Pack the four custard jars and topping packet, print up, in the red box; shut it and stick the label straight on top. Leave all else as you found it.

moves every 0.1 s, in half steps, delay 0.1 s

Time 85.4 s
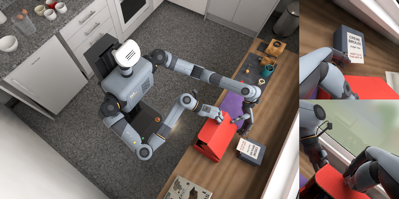C564 R577745337552582475573442464000t516542622i524552625m506551624r487552621e476751296 L610762328424527440438441552088t514506624i528401625m506401625r483401621e561759423

R485536521t503515493i499490495m500495497 L494506507495498488500t503500500
R486532523t502507497i500495498m500498499 L494506507494498490500t503500500
R487524526t502505498 L492506506496498493500
R490514531t503514494i499490496m500495498 L495506505
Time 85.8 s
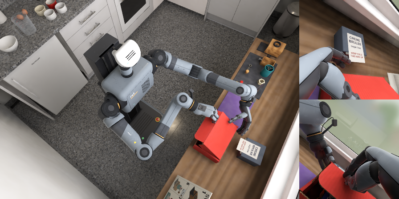C564 R573751341552582475573442464000t516543622i524552625m506551624r487552621e474755296 L608764329428530438432448553088t517506624i528401625m506401625r483401621e559764428

R493506535t503519492i499487494m500494497
R493506535498502500500 L500504502502498500500
R492512531499502498500
R495520519496500491500i499487495e499504504
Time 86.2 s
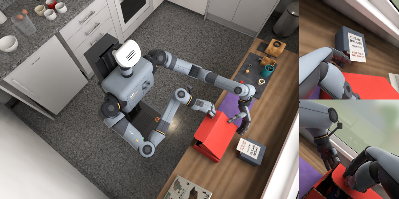C564 R572753348552582474573442464000t515545621i524551624m506551624r487552621e477756300 L608765330429531437431449552088t517506624i528401625m506401625r483401621e558766430

R502530509492500484500 Lt499500500
R509534498489500477500t504518492i499487494
R512534493486500472500i499487494
R513530489485500469500
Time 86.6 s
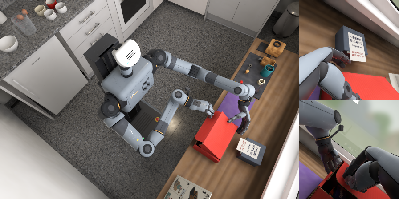C564 R572758350561573470566432467000t515544622i524551625m506551624r487552621e476758300 L608765330429531437431449552088t517506624i528401625m506401625r483401621e558765430

R516528485485498469500
R518528484485498469500e493502494 L500502500499500498500
R518528484485500469500e499500498 L498504501497500495500
R513530489489500477500t503511496i499491496m500497498 L497508505494498490500
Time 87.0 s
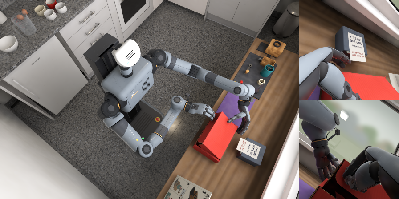C564 R576763348578550462545414478000t515544622i524551624m506550624r487551620e474760299 L608765330430532437431450552088t518506624i528401625m506401625r483401621e558766430

R508532494493498486500t502503499i500496499m500499500 L494512507491496485500
R500532498496498493500t501498501i500499500m500501501 L492514508488496481500
R498526500499500498500t501499500 L492514506490496483500t497499499
R500514498t500500499i500499499 L493512502494498490500t495499499
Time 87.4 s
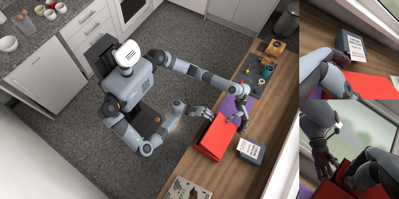C564 R576769347582541460537409482000t516542623i524552625m506550624r487551620e473762300 L607767332435535432424462553088t520506624i528401625m506401625r483401621e555770434

R503504497 L496508499497500495500
Rm500502501 Lt494499500
R503500497t500501500i500499500 Lt493499500
Lt492499500
R495496503 L496508499499500496500
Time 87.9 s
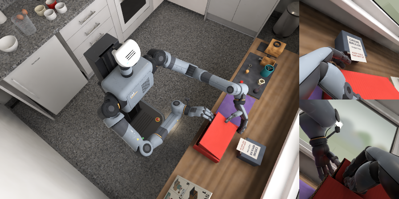C564 R576771348582541460537409482000t516541622i524552625m506549624r487550620e473763301 L607767332436535431423464553088t520506623i528401625m506401625r483401621e553772436

R485494509 L496510499496500493500t491499500
R478492513 L496510501492500490500
R475490517e499500498 L497510503491498487500
R475490519 L497510503489500485500
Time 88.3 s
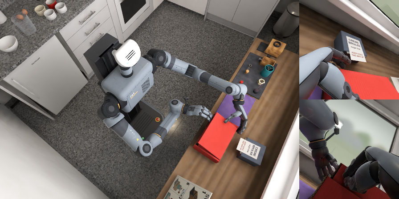C564 R573770350582541460537409482000t516541622i524552625m506551625r487551621e472764301 L606768332438536430422469554088t516506624i528401625m506401625r483401621e552774437

R479492518 L499508504488500483500
R486486517503500503500 L499508504488500481500t496499499
R489472518508502510500t501501500 L497510503488500483500
R487446519513504524500e514492510 L500510502488500483500
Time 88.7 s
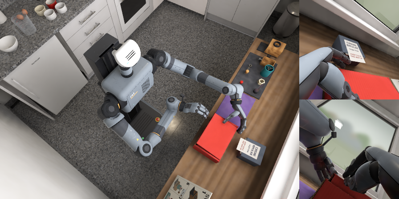C564 R568768353582541460537409482000t516541622i524552625m506551625r487551621e472764301 L606769332442537427419481555088t515506624i528401625m506401625r483401621e549777439

R482426514518504537500e520484509 L500510502488500483500t497498500
R482426481514500551500m500499499 L500508502489500485500t498498500
R483438442509496562500 L500506502490502489500
R483454409503490563500i500498499 L504490501492506490500t498498500
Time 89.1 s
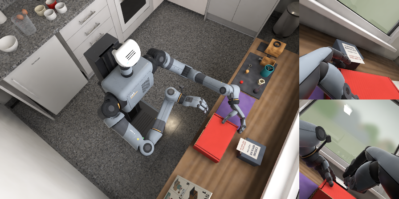C564 R564754355566566465560425472000t516541622i524552625m506551625r487551621e475762301 L606771333447537424417497556088t515505623i528401625m506401625r483401621e545781440

R481470392500484560500 L509476506494508490500t498501501i500498500m500498500r500498500
R477484385497480553500e447466440 L514466520499508487500t500502501
R470490386497478545500 L514468534508506483500t503503501m500498500
R464492388499478537500 L509486548522498479500t503501500
